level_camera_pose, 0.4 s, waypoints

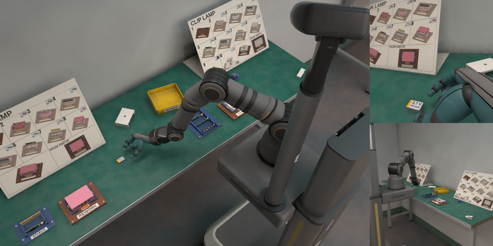R -237 1214 861, -60 61 -52, -65 0 76, 21, tips 13 16 105, 13 63 106, 6 36 62. Base. Camera 1252, -1 77 64, 100 1 0
R441804465440561448435500576021t500500500i500500500m500500500 B500500500

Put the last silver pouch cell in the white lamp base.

R434808463440561449435500576021
